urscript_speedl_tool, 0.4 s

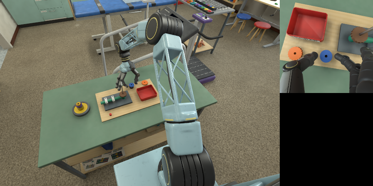R -67 772 742, 19 89 -41, -88 -3 -47, 53, tips 0 -39 176, 30 110 168, 0 37 178, -30 109 169. Base. Head -20 50. Camera 1629, 0 77 64, 100 0 0

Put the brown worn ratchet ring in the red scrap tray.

speedl(in_tool([0.088, 0.011, -0.169, 0.00, 0.00, 0.00]), a=5)
rq_move(150)
set_thumb([0.000, 0.000, 0.000])
set_index([0.000, 0.015, -0.013])
set_middle([0.000, 0.000, 0.000])
set_ring([0.000, 0.021, -0.016])
set_base([0.000, 0.000, 0.000])
set_head([0.00, 0.00])
